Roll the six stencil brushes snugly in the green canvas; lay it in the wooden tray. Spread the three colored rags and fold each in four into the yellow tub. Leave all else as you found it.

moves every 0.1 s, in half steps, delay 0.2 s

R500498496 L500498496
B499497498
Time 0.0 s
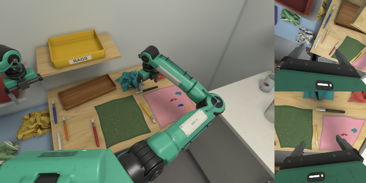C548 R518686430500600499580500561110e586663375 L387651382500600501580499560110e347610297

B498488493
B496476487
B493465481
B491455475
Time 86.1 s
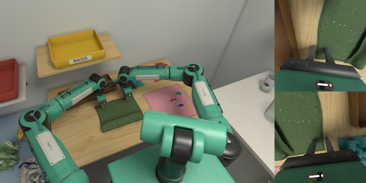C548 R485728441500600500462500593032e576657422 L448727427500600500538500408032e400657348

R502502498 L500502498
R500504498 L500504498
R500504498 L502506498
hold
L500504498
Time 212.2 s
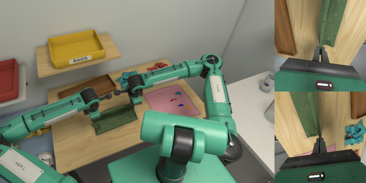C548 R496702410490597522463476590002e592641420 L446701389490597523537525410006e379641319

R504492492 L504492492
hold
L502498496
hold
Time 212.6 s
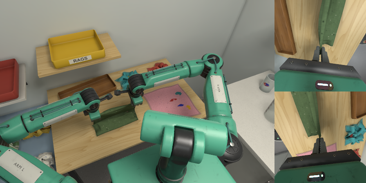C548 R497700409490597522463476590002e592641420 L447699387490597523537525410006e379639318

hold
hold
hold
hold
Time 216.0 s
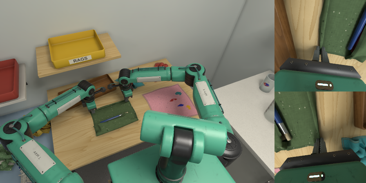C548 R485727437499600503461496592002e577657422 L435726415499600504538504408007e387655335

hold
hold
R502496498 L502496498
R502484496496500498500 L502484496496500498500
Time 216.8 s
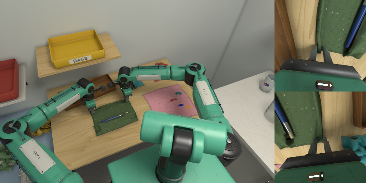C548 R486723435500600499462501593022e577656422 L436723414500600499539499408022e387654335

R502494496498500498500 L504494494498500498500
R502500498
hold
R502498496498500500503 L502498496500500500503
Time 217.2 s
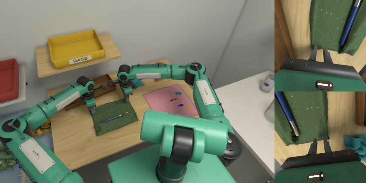C548 R487721433502600495462505592022e577655422 L437720412502600495538494408022e388652335

R505496484494500498500 L505496484494500498500
R511496469486500495500 L509496470486500495500
R514498457480500491500 L512496459480500491500
R514498453473500489500 L514496455475500489500
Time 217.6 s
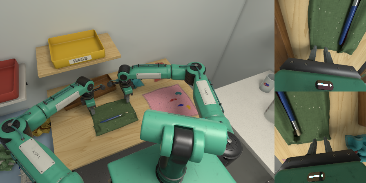C548 R487721431503600492462509592025e577655422 L437720410503600491538491408025e387652335

R512498457471500489500 L512498461471500487500
R510500467471500487500 L511502469471500487500
R509504476471500487500 L509504476471500487500
R507506478469500488500e472520497 L505504480471500489500e517514525
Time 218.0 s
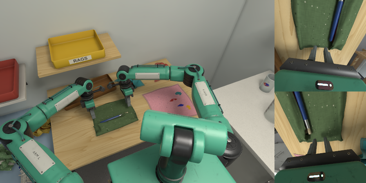C548 R490721423511596473463529588025e576658422 L439720401511596473537470412025e387654335

R507506478471500489500e470520497 L505506480471500489500e519514527
R509506478471500487500e472524495 L507504480471500489500
R511506477473500489500 L507506480473500489500
R511506477476500491500 L507506482475500489500
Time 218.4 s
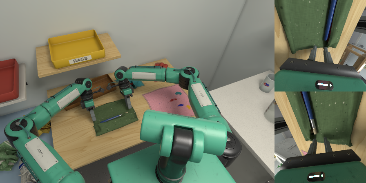C548 R491722418519586453467551579025e571662421 L441722397519586453533449421025e390658339

R509506482482500491500 L505506484482500493500
R505504486488500495500 L505502488488500495500
R504500492494500498500 L504500492
L502500496498500500500
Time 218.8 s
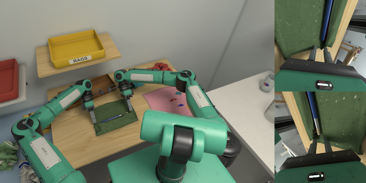C548 R493724414525576440471565570025e568667421 L442723394525576440529435430025e393662342

R502498498 L502498498
hold
R502498498500500500505 L502498498500500500505
R502498494 L502498494
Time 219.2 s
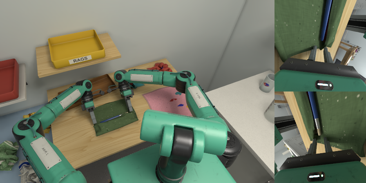C548 R493724414525574438471567569025e568668421 L442723393525574438529433431025e393663342

R504500490 L504498490
R505502484 L505498486
R507502482 L507498484
R509502480500498498500 L509500482
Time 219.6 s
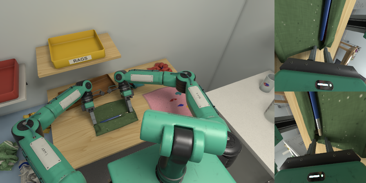C548 R493724413525574438471567569030e568668421 L442723392526574438529433431029e393663342

R509502480 L509500482
R509502478500500500500 L507498482
R509502478 L509498480
R509502480e504496502 L509500482
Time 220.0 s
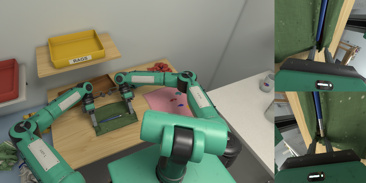C548 R495724409526574438471567568030e570669421 L444723388525575438529433431029e391663340

R509502482e504496502 L507500484e500498498
R507502486e504502500 L505498488
R505502490 L504498490
R506502492
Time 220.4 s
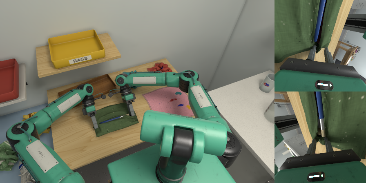C548 R496724405526574438471567569030e572668421 L445723385525575438529433431030e389663338

L502498496
hold
hold
hold
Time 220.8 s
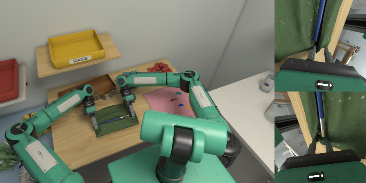C548 R496724404526574438471567569030e573668421 L445723384526575438529433431030e389663337

R500502500 L502500498498500500494
R500502504
R498502508 L502498498500500500494
R496502510
R497502512 L502498498500500500494
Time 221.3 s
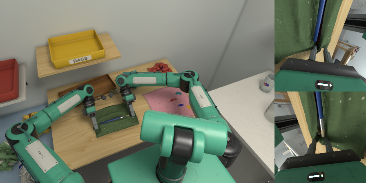C548 R496724405526574438471567568029e573668421 L445723384526574438529433432019e389663337

R497502512 L502498498
R497502512 L502498498500500500496
R497502512
R499502512 L500498498500500500497
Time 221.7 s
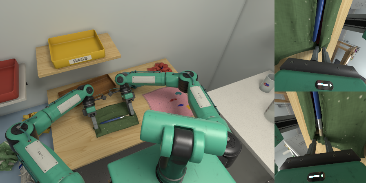C548 R495724408526574438471567568029e571668421 L446723384526574438529433432008e389663337

R498504510
R498504508 L502498498500500500497
R498504506
hold
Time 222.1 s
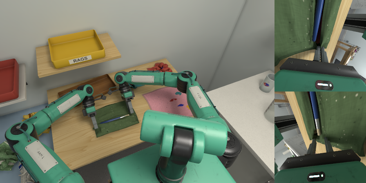C548 R494724410526574438471567568029e569669421 L445723384526574438528433432002e389663337

L502498500500500500504
hold
hold
hold
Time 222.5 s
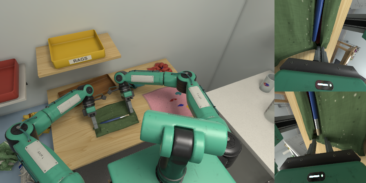C548 R494724411526574438471567568029e569669421 L446723384526574438528433432002e389663337

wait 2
R502502500502502500505 L500492496508500504500
R502500500 L500484496514500505500
R502500500 L502480496518500507500
R502500502 L502480496518500507500
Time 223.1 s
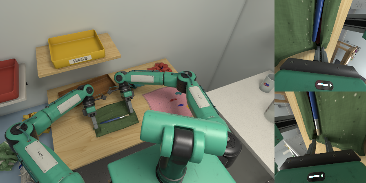C548 R494723411526574438472567568032e569668421 L445723384525575439529434430002e388662336

R502498502 L502480496518500507500
L502482494516500507500
R500498500 L502488496
hold
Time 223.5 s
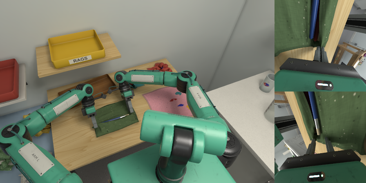C548 R494723411526574438472567569034e569668421 L445719383521584450532446422002e385658332

hold
R502498498
hold
R504496494
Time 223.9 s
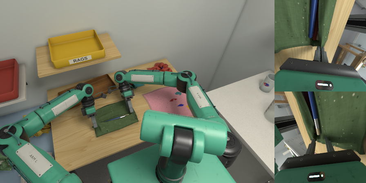C548 R494723412526574438472567569034e569668421 L445717383519586453533450420002e384656331

R505494490
R505494484
R507496482
R509498482
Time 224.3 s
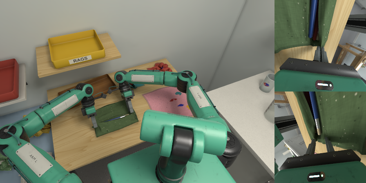C548 R494723411526574438472567569034e570668421 L445717383519586453533450420002e384657331

R509498480
R509498480e504494502
R509498480500498500500e504494502 Le500496506
R509498482
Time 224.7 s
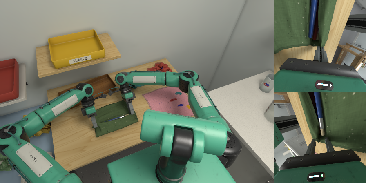C548 R496722407525575438472567569034e572668421 L445717383519586453533450420002e384657331

R509498482
R507500486
R505498490
R504498494
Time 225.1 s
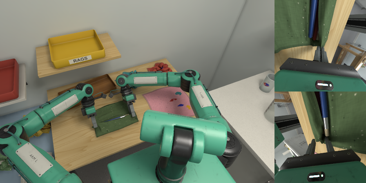C548 R497722403526575439472567569034e574667421 L445717383519586453533450420002e384656331

R502498496
hold
hold
R500500498500500500494
R500500500
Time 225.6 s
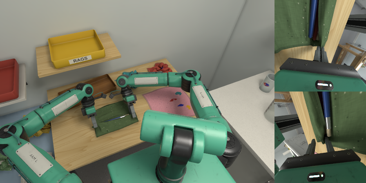C548 R498722402526574439472567569034e575668421 L445717383519586453533450420002e384656331

R500502500500500502494
R500502502
R500502502500500500494
R500502502
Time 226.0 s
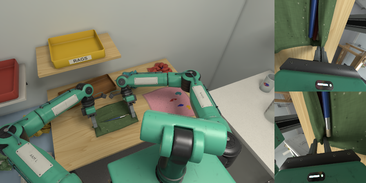C548 R497723402526575438471567569021e575668421 L445717383519586453533450420002e384656331

R500504500500500500494
R500502500
R502502500500502500497
R502500500
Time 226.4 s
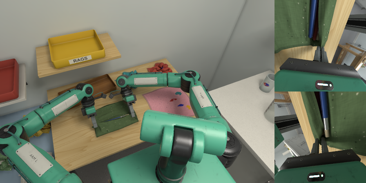C548 R497724403526574438471567569009e574668421 L445717383519586453533450420002e384656331

R502500500500500500497
hold
hold
R502498498500500500504
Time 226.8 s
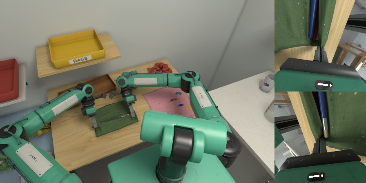C548 R497724403525574438472567569002e574669421 L446717383519586453533450420002e384656331

hold
hold
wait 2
R502490498508500504500 L504496494508500504500
R502482498516500507500 L505492490514500505500
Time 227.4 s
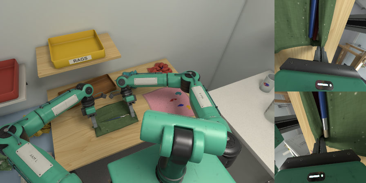C548 R497724403526574438472567569002e574669421 L445717383519586453533450420002e384656331

R504474496525500511500 L507488484520500509500
R504472494529500513500 L511488481522500509500
R506472494531500514500 L511490479525500511500
R505476490531500514500e528462501 L509492480525500511500
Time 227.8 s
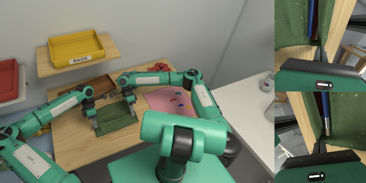C548 R497721403522581446469558575002e577665422 L446716381516591462535458416002e382654328

R507480486533500514500 L509492480525500511500
R511484481533500512500 L509492478524500509500
R513488477533500512500 L511494475524500509500
R511488475533500514500 L511494477525500511500
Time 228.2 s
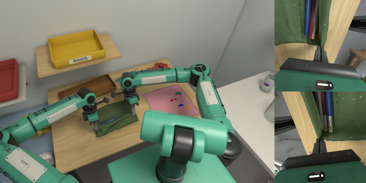C548 R498716401513594468464535587002e584657422 L448715377508597479538478410002e379650322

R511492473531500514500 L509496478523500511500
R513496473531500512500e512476497 L511498477522500509500
R513498475529500511500e508478498 L509500480520500509500e495492488
R511500475525500511500e502488498 L509502482518500507500
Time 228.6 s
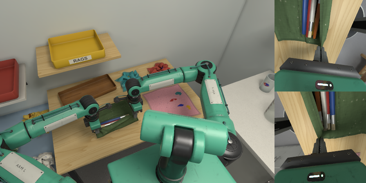C548 R501714396503600491462509592002e589652422 L450714372501600497539497408002e377649317

R509502480518500509500e498494498 L507502486514502505500
R507504486512500505500 L505504488510500505500
R504502492506500502500
L502498498
